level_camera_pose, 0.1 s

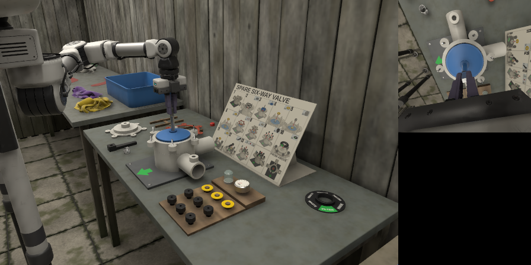R -111 325 1060, 0 100 0, 84 0 54, 10. Base. Camera 1310, -1 37 93, 100 3 0
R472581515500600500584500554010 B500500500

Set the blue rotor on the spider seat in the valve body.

R472585515500600500584500554000
